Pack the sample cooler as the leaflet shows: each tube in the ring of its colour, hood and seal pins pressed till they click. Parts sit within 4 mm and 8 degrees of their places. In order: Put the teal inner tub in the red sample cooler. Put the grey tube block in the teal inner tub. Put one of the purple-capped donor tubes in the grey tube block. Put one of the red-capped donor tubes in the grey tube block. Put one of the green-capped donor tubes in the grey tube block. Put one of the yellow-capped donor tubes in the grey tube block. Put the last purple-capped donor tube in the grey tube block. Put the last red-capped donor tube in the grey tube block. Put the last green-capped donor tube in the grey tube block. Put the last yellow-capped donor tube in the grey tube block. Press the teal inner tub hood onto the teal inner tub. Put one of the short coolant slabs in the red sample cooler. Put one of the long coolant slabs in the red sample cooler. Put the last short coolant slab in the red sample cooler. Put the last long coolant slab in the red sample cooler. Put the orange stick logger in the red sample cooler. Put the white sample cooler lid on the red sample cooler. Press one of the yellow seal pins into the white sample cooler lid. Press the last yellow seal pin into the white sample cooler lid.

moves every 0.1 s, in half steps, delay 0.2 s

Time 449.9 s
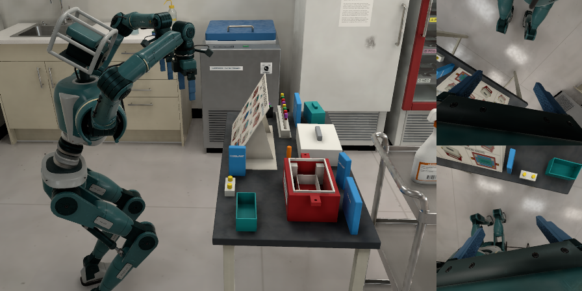C527 R470629606500600500535500406110e421602557 L444636678499600500465499594110e393594732

hold
R500496500 L500496500
R500490500e500490500 L500490500e500490500
R500478500e500478500 L500478500e500476500
R500468500e501466498 L500468500e500464500
R500458500e500458500 L500458500e500458500
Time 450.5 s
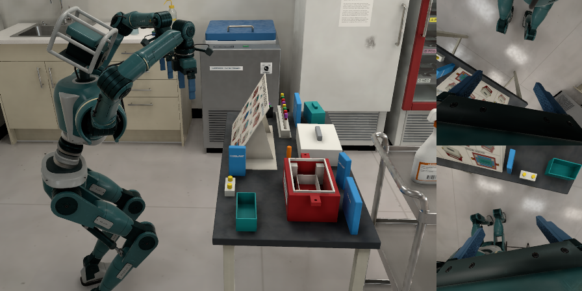C527 R470627606500600500535500406110e421602557 L444635678499600500465499594110e393594732

R500450500e499454502 L500450500e501456498
R500444500e499452506 L500444500e499456497
R500450500e500454504 L500450500e499458497
R500460500e500458500 L500460500e500458500
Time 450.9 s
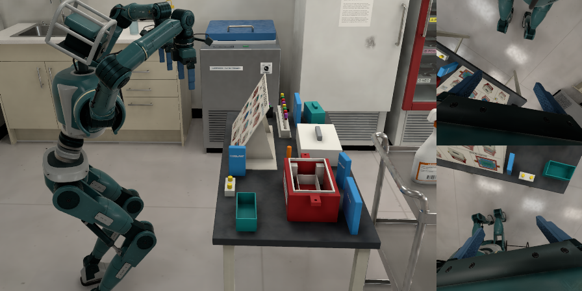C527 R470618606500600500535500406110e421593557 L444625678499600500465499593110e393585732

R500462500e501460498 L500462500e502458501
R500458500e500458500 L500458500e500458500
R500458500e500458500 L500458500e500458500
R500458500e500458500 L500458500e500458500
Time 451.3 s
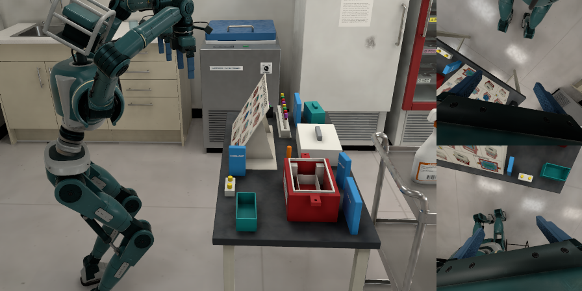C527 R470609607500600500535500406110e421584558 L444616678499600500465499594110e393576732

R500460500e501458498 L500460500e500458500
R500458500e500458500 L500458500e500458500
R500458500e500458500 L500460500e500458500
R500458500e500458500 L500458500e500458500
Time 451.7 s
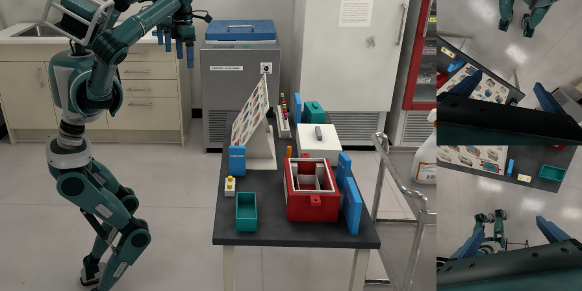C527 R470600607500600500535500406110e421575558 L444607678499600500465499594110e393568732

R500458500e500458500 L500458500e500458500
R500458500e500458500 L500458500e500458500
R500458500e500458500 L500456500e500458500
R500458500e500458500 L500456500e500458500
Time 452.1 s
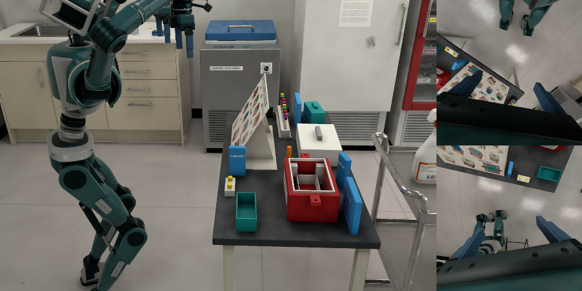C527 R470591607500600500535500406110e421567558 L444598678499600500465499593110e393559732

R500460500e500458500 L500460500e500458500
R500460500e500458500 L500462500e500458500
R500460500e501460498 L500462500e500458500
R500466500e500462496 L500464500e501460503
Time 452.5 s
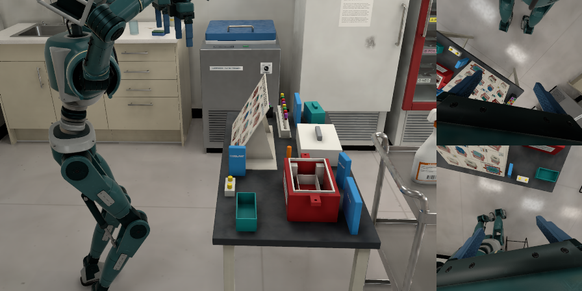C527 R470582607500600500535500406110e421558558 L444590678499600500465499594110e393550732

R500476500e501468494 L500474500e502466505
R500488500 L500488500e501480503
R500496500
hold
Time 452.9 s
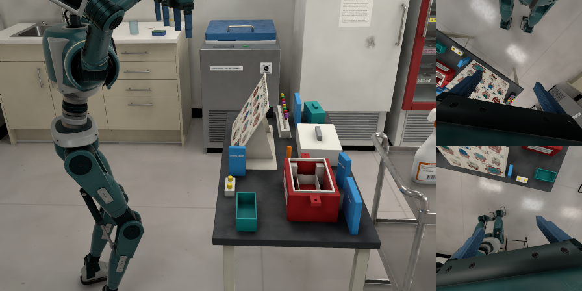C527 R470576607500600500535500406110e421550557 L444583678499600500465499594110e394542732

hold
hold
hold
B502499497
B507496489
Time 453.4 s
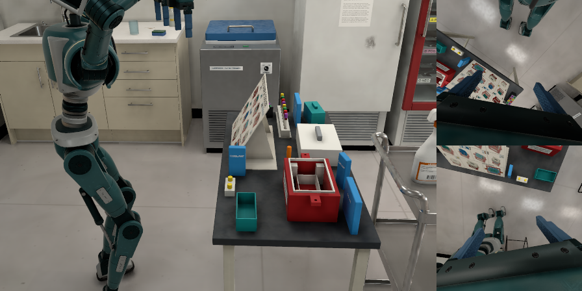C527 R470576606500600500535500406110e421549557 L444583678499600500465499594110e393541732

B514491478
B521487467
B527482457
B533478448
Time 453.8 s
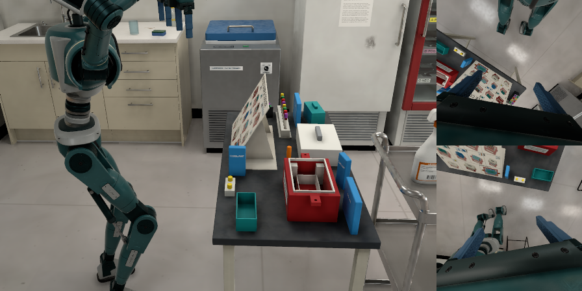C527 R472576601500600499531499405110e421549555 L449583674500600500469500595110e399541731

B538475439
B542472432
B545469426
B548466422
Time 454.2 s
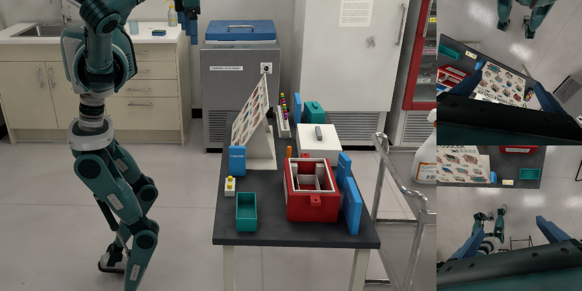C527 R479576580500600499516499401110e421549543 L468583655499600500484499599110e425541720

B550465419
B551465417
B550465417
B549466419
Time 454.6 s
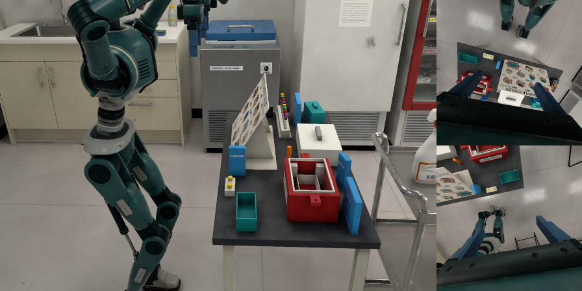C527 R483576548500600500493500400110e418549525 L489583623499600501507499600110e461541698

B547467423
B544470428
B540472434
B536476442
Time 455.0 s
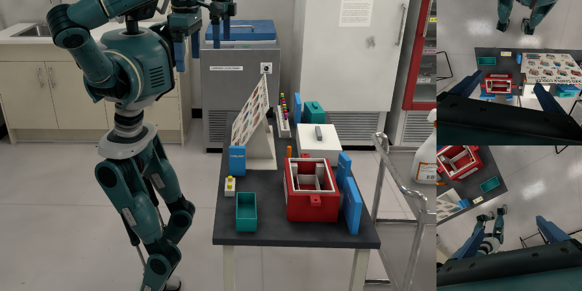C527 R479576515500600500470500405110e410549508 L502583587500600501530499595110e492541666

B531480450
B525484460
B519488470
B512493481
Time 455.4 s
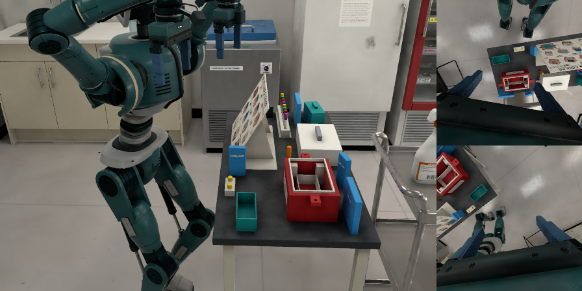C527 R471576493500600500455500411110e402549497 L506583561500600501545499589110e510541638

hold
hold
hold
hold
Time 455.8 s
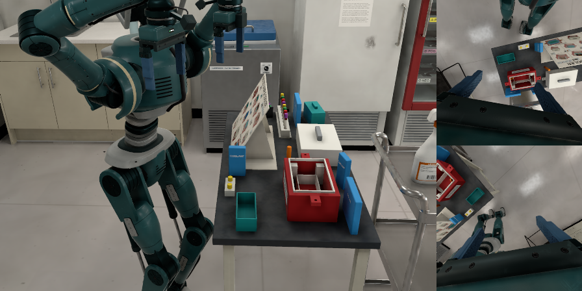C527 R468576487500600500451500413110e399549493 L507583553500600501549499587110e516541627

hold
L504520497500498500482
L505542498500494500500
L507566495500484500500
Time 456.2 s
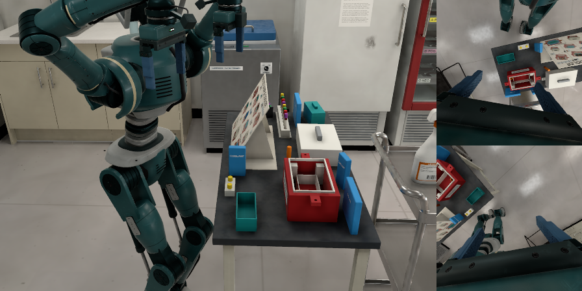C527 R468576488500600500451500413110e399549494 L507583553500600501549499587109e515541628

L509580491500474500500e513510497
L509580491500468500500e509508496
L508570493500464500500e504506496
L507564495500462500500e504506493
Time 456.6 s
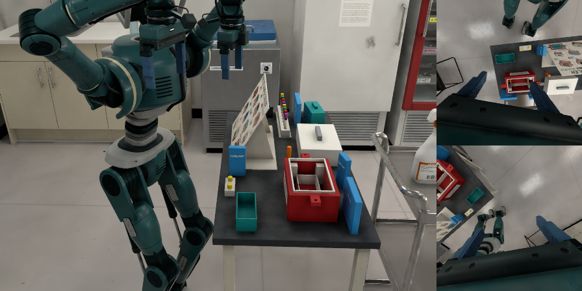C527 R469576488500600500451500413110e399549494 L508598552500600501536499593092e518543627

L507564495500462500500e502504492
L507562495500462500500e501504489
L507562495499462502500e500506487
L507562495500462500500
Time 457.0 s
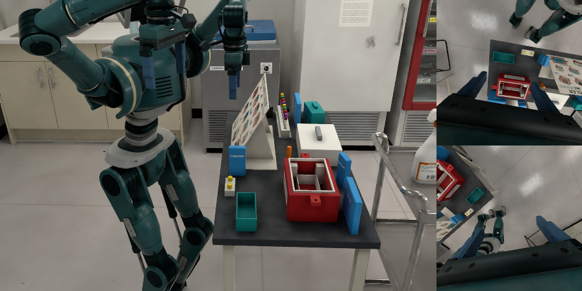C527 R468576488500600500451500413110e399549494 L510612551500600501510499600092e519544625

L507562495498462499500
L507564495498462499500
L507564495500462500500
L507564495500462500500
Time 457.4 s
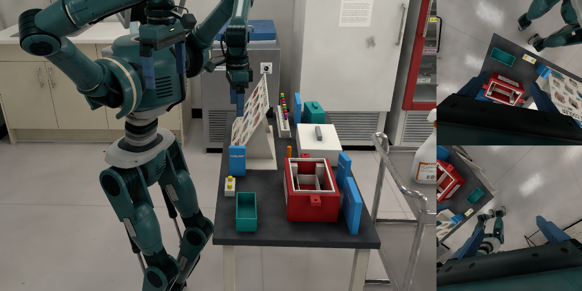C527 R468576488500600500451500413110e399549494 L512625550500600500482500598092e519546622

L508562493500462500500e494508472
L507562495500462500500e492508471
L505562494500462500500e493512470
L507562495500462500500e496516469
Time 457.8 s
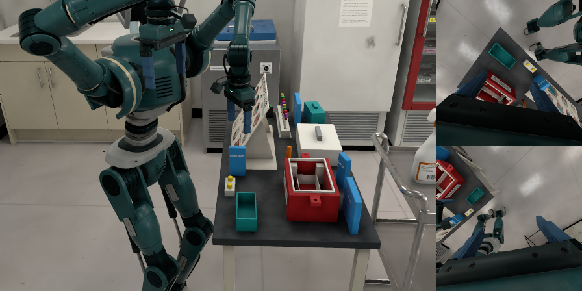C527 R469576488500600500451499413110e399549494 L513638549500600501455499589092e519548617

L507562495498462499500
L507564495498462499500e509528473
L507564495500464500500e522540478
L510562494500462500500e530546481
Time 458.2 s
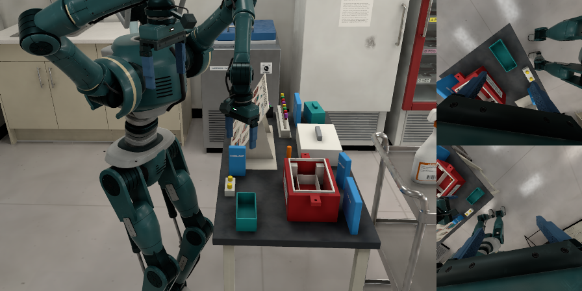C527 R468576488500600500451500413110e399549494 L514651548500600500432500574092e518551610

L510562494500462500500e529548483
L507562495498462499500e529550483
L507564495500462500500e528552485
L507562495500462500500e527556487
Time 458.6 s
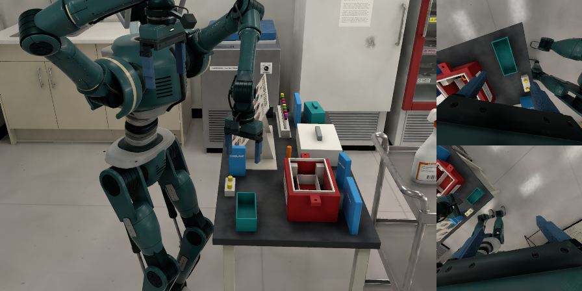C527 R468576488500600500451500413110e399549494 L516664547500600501415499553092e523561605

L509564496500462500500e526560488
L509566496498462499500e525562490
L510570494498462499500e526568493
L510578494500466500500e526582493
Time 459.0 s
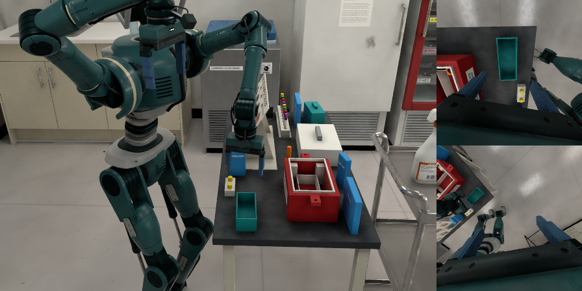C527 R468576488500600500451500413110e399549494 L518678546500600501404499527092e529572602

L510582494500472500500e526594497
L509570496500484500500e520584501
L505550498e513562505
L503524499e510538507
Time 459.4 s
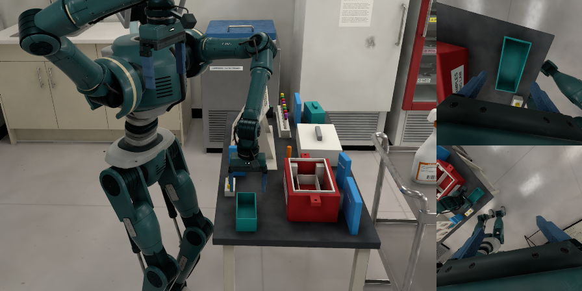C527 R469576488500600500451500413110e399549494 L519694544499600500400499505092e534589601

L500508500499500497500e507518508
hold
L500500500500500500500
hold
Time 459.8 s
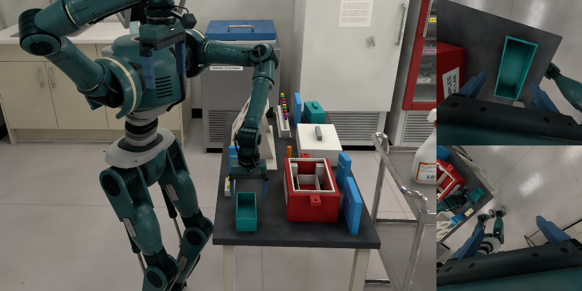C527 R469576488500600500451500413110e399549494 L520699544500600500400500504092e536599603

hold
hold
L494516495500502500490
L488532492
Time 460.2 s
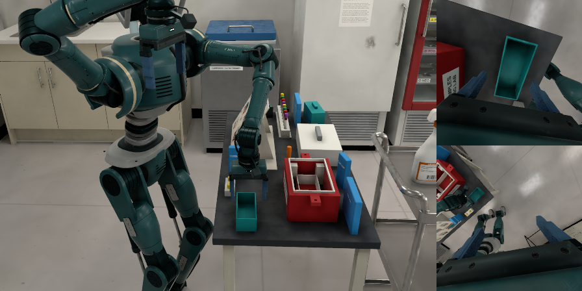C527 R468576488500600500451500413110e399549494 L520699544500600500400500504092e537599603

L489538495
L496532498e497532496
L500520500e503530504
L500508500e503518504
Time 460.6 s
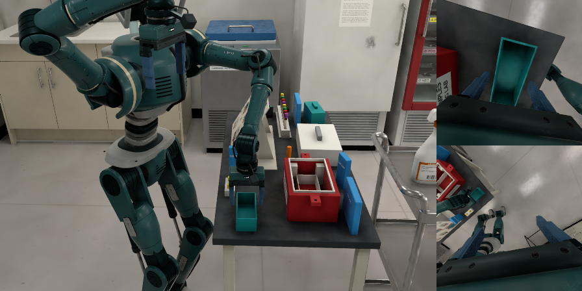C527 R468576488500600500451500413110e399549494 L518705543500600500400500505082e535603601

Le503508504
L500500500500502500500
hold
hold
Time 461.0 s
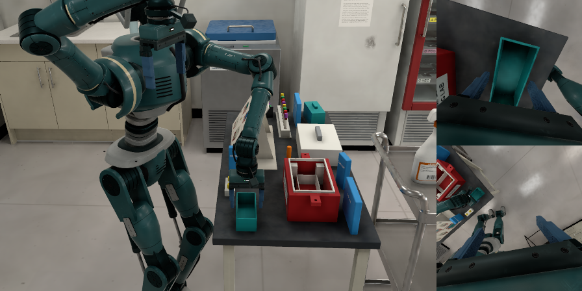C527 R468576488500600500451500413110e399549494 L518706543500600500400500505082e536607602

hold
L500500500500500500493
hold
hold
L500500500500500500493
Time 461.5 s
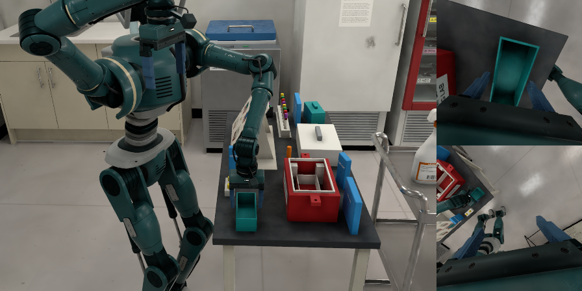C527 R468576488500600500451500413110e399549494 L518706543500600500400500506076e536607602

hold
L500500500500500500493
hold
hold
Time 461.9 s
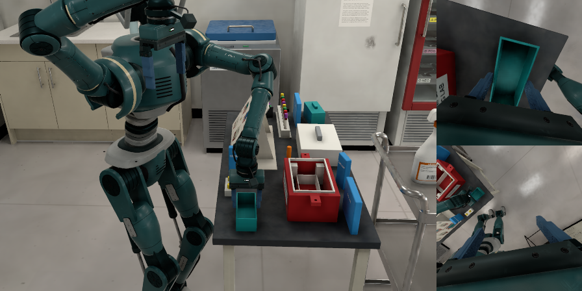C527 R468576488500600500451500413110e399549494 L518706543500600500400500506066e536607602

L500490500
L502472501500500500493
L515450505
L534432513
L550422521
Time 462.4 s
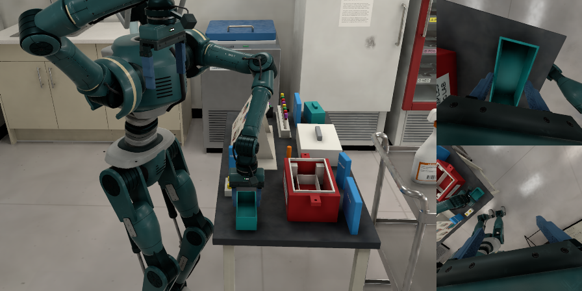C527 R469576488500600500451500413110e399549494 L518704543500600500400500506065e536605602

L561418526
L565418526
L565418526
L567424527
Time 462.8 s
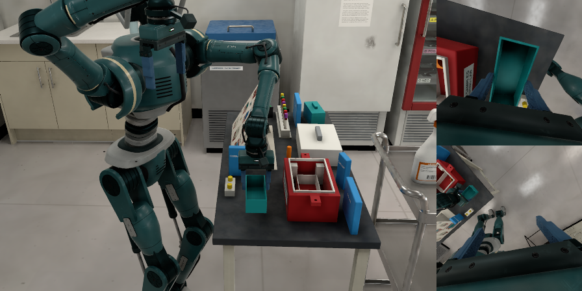C527 R468576488500600500451500413110e399549494 L528689547500600500400500506065e541595611

L572436530
L579450533
L587460537
L595470539e509492540
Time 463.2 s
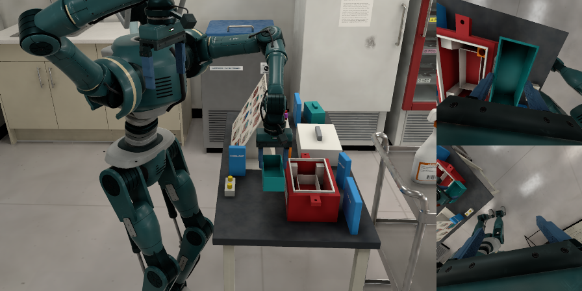C527 R468576488500600500451500413110e399549494 L542673553500600500400500506065e545588622

L598482541
L593500538
L581524534
L561538526
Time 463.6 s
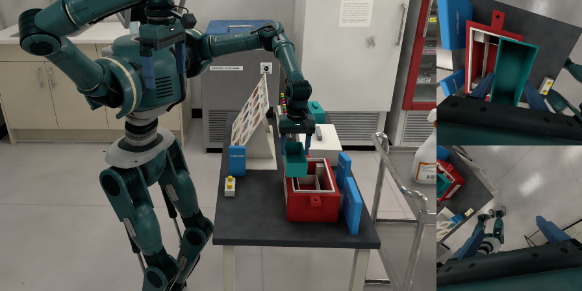C527 R468576488500600500451500413110e399549494 L561667560499600500400499506065e547587630

L533540514
L513528505499500497500
L503514499
L500504500
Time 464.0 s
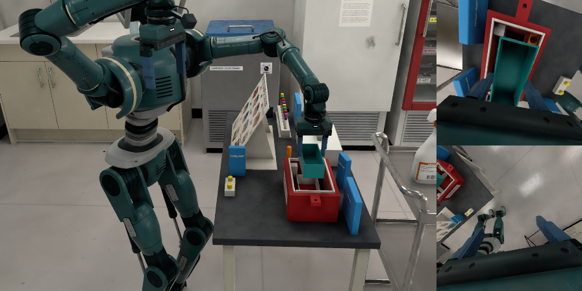C527 R469576488500600500451500413110e399549494 L574673566499600500400499506065e548593632

hold
hold
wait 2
L497514496501502503500
L496530494502504505500
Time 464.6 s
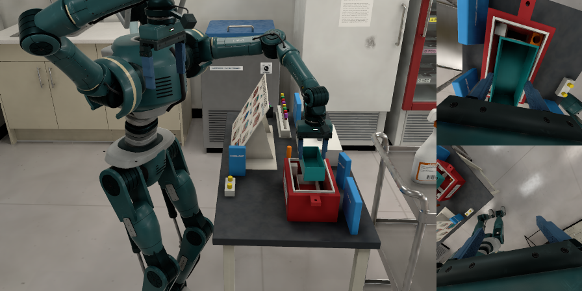C527 R468576488500600500451500413110e399549494 L574675566500600500400500506065e549594632

L498550495502502505500
L502558496502500505500
L503554499502500505500
L500540500
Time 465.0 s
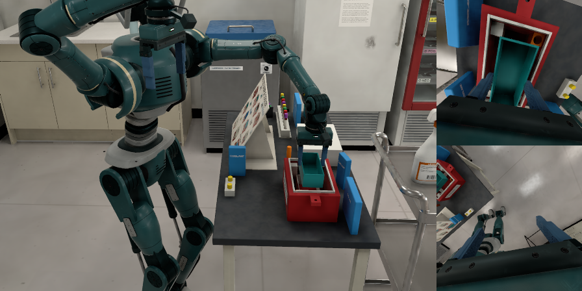C527 R468576488500600500451500413110e399549494 L574682565497600501400497508065e548598629

L500520500502500501500
hold
L500500500
hold
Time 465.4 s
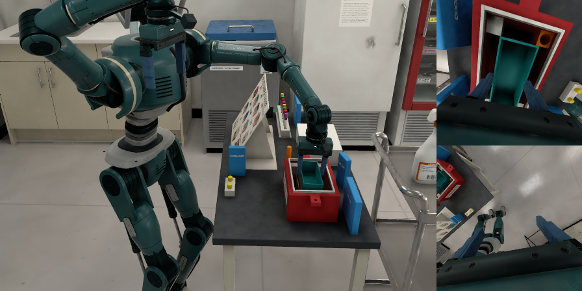C527 R469576488500600500451500413110e399549494 L574689565495600502400495508065e548604626

L500500500
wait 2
L500504500
L498506499
L498508499
